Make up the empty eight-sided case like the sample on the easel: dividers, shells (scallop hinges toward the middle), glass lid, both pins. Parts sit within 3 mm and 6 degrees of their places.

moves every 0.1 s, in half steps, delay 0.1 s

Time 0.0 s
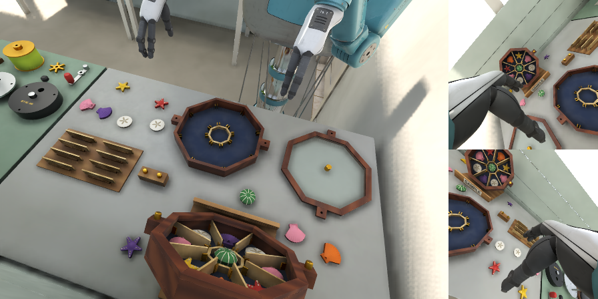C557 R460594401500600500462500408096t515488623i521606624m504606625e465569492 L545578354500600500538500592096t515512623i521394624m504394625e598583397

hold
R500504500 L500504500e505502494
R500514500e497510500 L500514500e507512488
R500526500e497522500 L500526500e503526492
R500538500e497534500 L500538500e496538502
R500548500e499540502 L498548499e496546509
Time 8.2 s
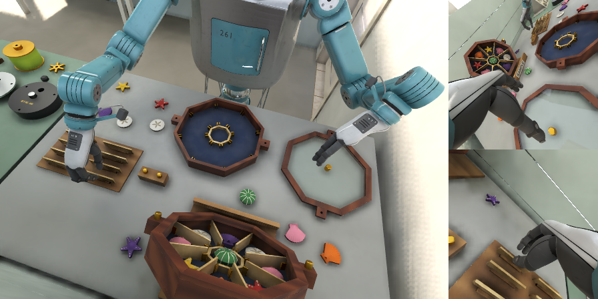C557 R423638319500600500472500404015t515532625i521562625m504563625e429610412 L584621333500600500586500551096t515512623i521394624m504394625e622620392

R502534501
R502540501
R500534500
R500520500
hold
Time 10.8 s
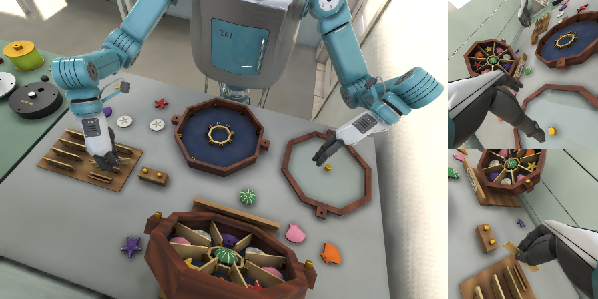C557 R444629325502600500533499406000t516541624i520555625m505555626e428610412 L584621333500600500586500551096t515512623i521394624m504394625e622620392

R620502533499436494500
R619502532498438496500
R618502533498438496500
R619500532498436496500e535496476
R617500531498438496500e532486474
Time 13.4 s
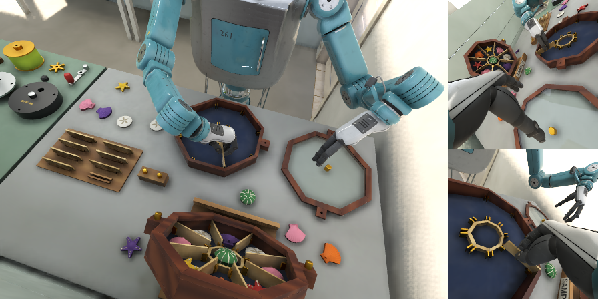C557 R509643343509600501598491515000t515541624i520555625m504555625e455607399 L584621332500600500586500551096t515512623i521394624m504394625e622620392

R500518500
hold
hold
hold
R500502500t501512496i500492497m500495498
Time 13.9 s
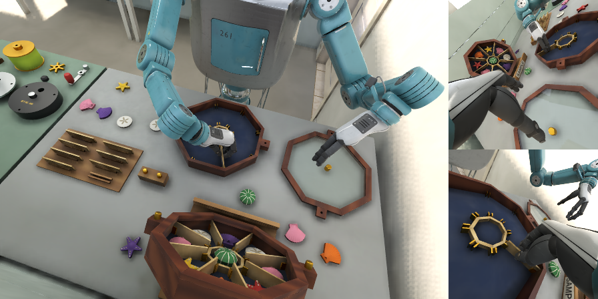C557 R509646343509600501598491515000t515541624i520555625m504555625e455608400 L584621333500600500586500551096t515512623i521394624m504394625e622620392

R500502500502500501500t500504499i500497499m500498499
Rt500499500i500501500m500501500
Rt500499500i500502500m500502500
Rt500499500i500502500m500502500
R500496500498500499500t500498500i500502500m500503500
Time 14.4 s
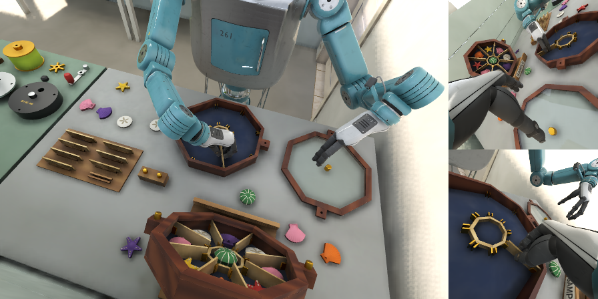C557 R509646343508600502599492515003t515539625i521557625m504557625e455608399 L584621332500600500586500551096t515512623i521394624m504394625e622620392

R500470500t500493500i500505500m500505500
R496444499500506500500t500493500i500506500m500505500
R471436496502524501500i500503500
R440444493503544502500
R406466489503554502500
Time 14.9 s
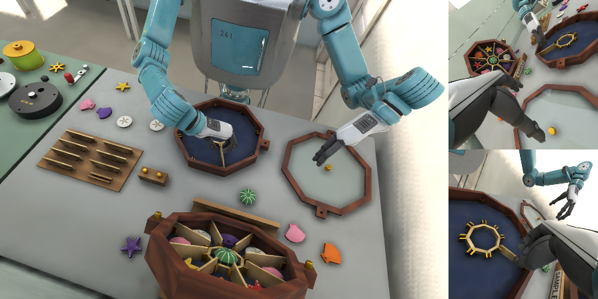C557 R503634342508600501600492498015t515532625i521562625m504562625e448607401 L585621332500600500586500551096t515512623i521394624m504394625e622620392

R382488487503558502500
R374500485505558504500
R374500485505556504500
R374500485503556502500
R374500485503558502500
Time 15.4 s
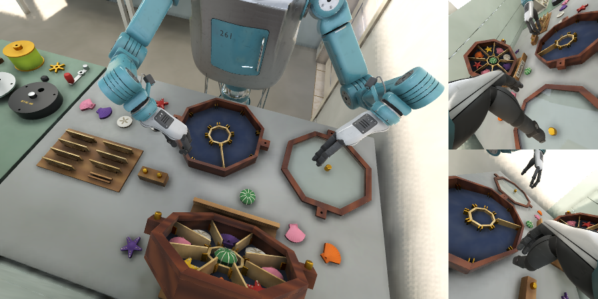C557 R467633338505600501582496443016t515532625i521562625m504562625e428610412 L584621332500600500586500551096t515512623i521394624m504394625e622620392

R374500485503558502500
R374500485502556504500
R374502485502556504500
R375502483502558504500
R375500483500558503500
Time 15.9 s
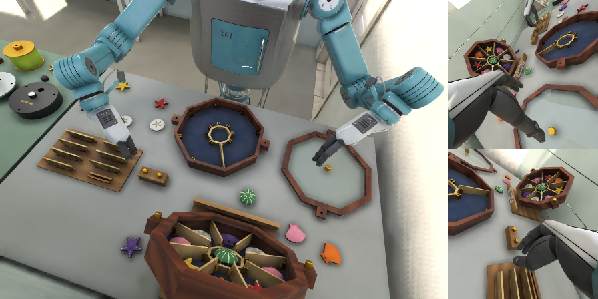C557 R437633334504600501547499412016t515532625i521562625m504562625e417609420 L584621333500600500586500551096t515512623i521394624m504394625e622620392

R375498483500556503500
R374500485500556503500
R375502486501558506500
R378504486501558506500
R388508486499554504500
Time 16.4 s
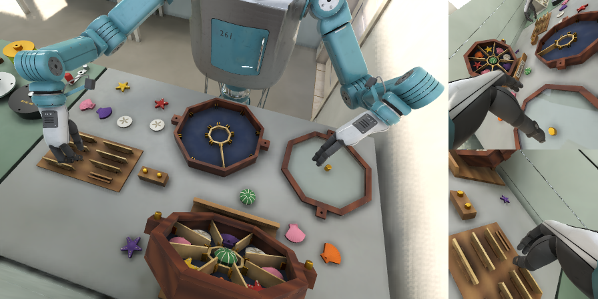C557 R403633330501600501496501400016t515532625i521562625m504562625e413604422 L584621333500600500586500551096t515512623i521394624m504394625e622620392

R423524489499542502500
R458534493500530503500
R485528496500516503500
hold
hold
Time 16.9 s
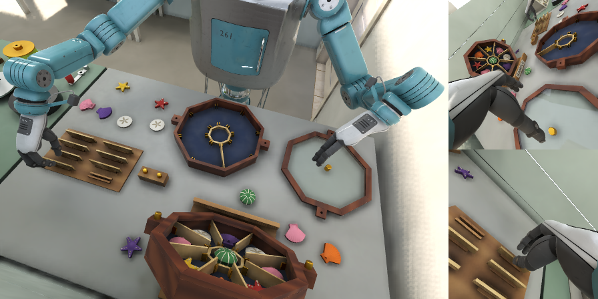C557 R392639328500600500473500404016t515532625i521562625m504562625e414604420 L584621332500600500586500551096t515512623i521394624m504394625e622620392

R500498500
hold
R500510500
R501526498
R501536498500502500500
R500536500
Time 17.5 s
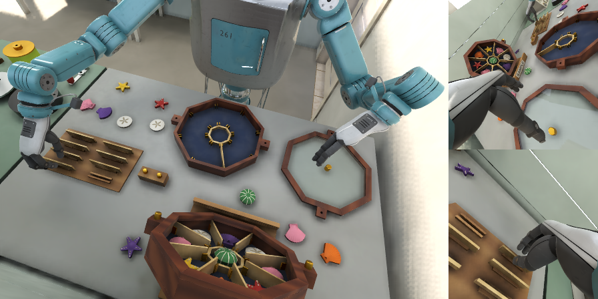C557 R392643328500600500472500404016t515532625i521562625m504562625e414605420 L584621332500600500586500551096t515512623i521394624m504394625e622620392

R500528500
hold
hold
hold
Rt500507500i500495500m500495500
R500500500500500497500
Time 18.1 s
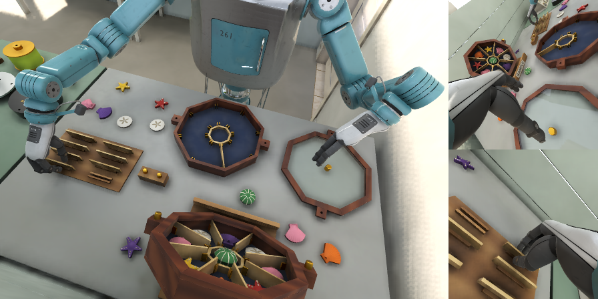C557 R392646328500600500472500404014t515533625i521561625m504561626e415606421 L584621333500600500586500551096t515512623i521394624m504394625e622620392

Rt500507500i500495500m500495500
Rt500507500i500495500m500494500
Ri500495500m500495500
Rt500502499
R500500500500500503500t501509496i500496498m500498498
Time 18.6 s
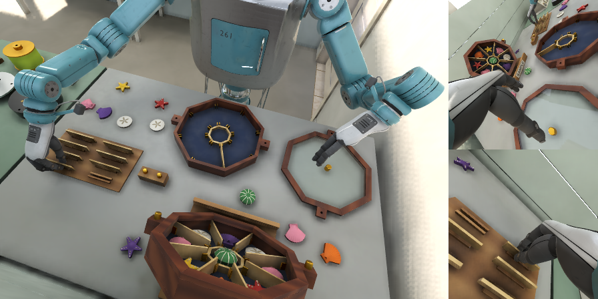C557 R392646328501600500472500404001t515539626i521555626m504555626e415606421 L584621333500600500586500551096t515512623i521394624m504394625e622620392

Rt502516494i500493496m500497497
Rt502520492i499491495m500496497
R500496500t502518493i499490496m500495497
R500476500500496500500
R501448498500492500500m501494497
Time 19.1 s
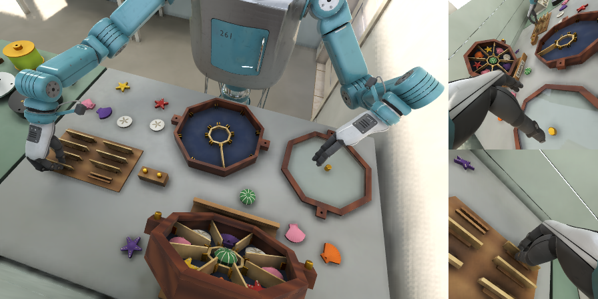C557 R392644328500600500473500404000t515541624i521555625m503555625e415606421 L584621332500600500586500551096t515512623i521394624m504394625e622620392

R513424502498482499500e482470501
R532416507498472499500
R568442513498466499500
R601476519500466497500
R616498522500466497500
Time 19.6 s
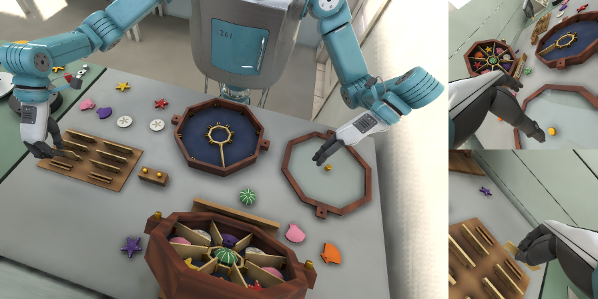C557 R405629330501600499497499400000t515541624i521555625m504555625e411603423 L584621333500600500586500551096t515512623i521394624m504394625e622620392

R618502523497466498500
R620502523498466496500
R620502523500468497500
R620502523500468497500
R619502522497468498500
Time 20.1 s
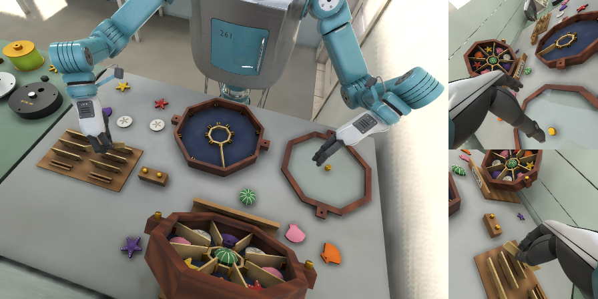C557 R437629337503600497526497404000t515541624i521555625m504555625e414611425 L584621332500600500586500551096t515512623i521394624m504394625e622620392

R619500522497468498500
R619500522498466499500
R619500522498466499500
R616500522497468498500
R616500522497468498500
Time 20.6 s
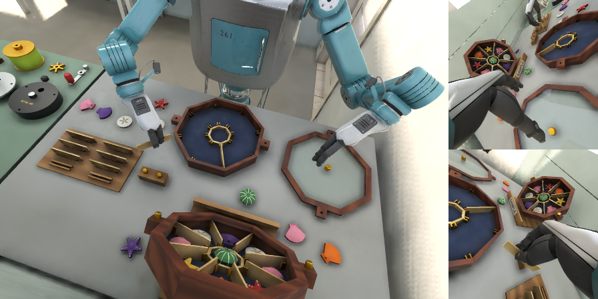C557 R471629343505600495556493418000t515541624i521555625m504555625e422615421 L584621332500600500586500551096t515512623i521394624m504394625e622620392

R616502522497468498500
R612508521498468499500
R598516519497468500500
R563530513496474499500
R528540506497482498500
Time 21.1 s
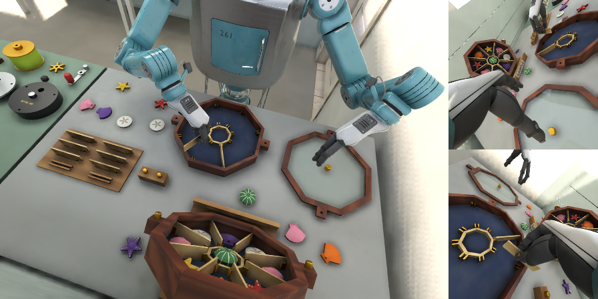C557 R495634348506600494576491435000t515541624i521555625m504555625e433618415 L585621332500600500586500551096t515512623i521394624m504394625e622620392

R506528502498490499500
R500510500500496500500
hold
R498500499
hold
R498500499503500500500
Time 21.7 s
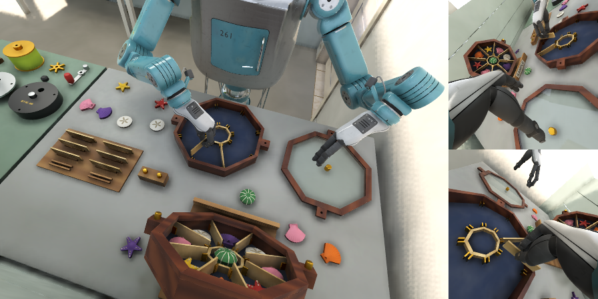C557 R495636348507600494578491438000t515541624i521555625m504555625e433620416 L584621333500600500586500551096t515512623i521394624m504394625e622620392

R498502499506498499500
R500508497504498501500
R500516497
R498522499
R497522498
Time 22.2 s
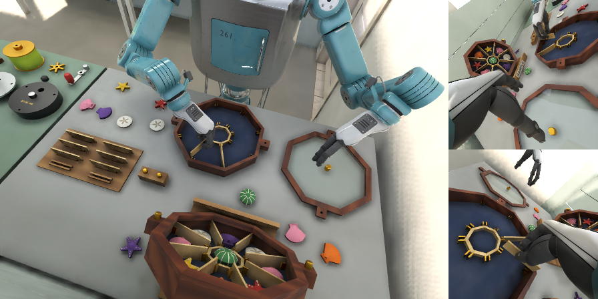C557 R495639347507600497578493438000t515541624i521555625m504555625e434620416 L584621332500600500586500551096t515512623i521394624m504394625e622620392

R497522498
R498522499
R500522500
R500522500t502516494i500489495m500495498
R500518500
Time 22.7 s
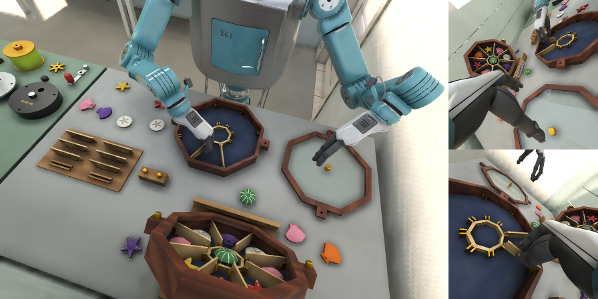C557 R494645347507600497578493438000t515541624i521555625m504555625e434622418 L584621333500600500586500551096t515512623i521394624m504394625e622620392

R500510500
hold
hold
R500500500503500500500t501508497i499494498m500497499
Rt500499500i500499500m500499500
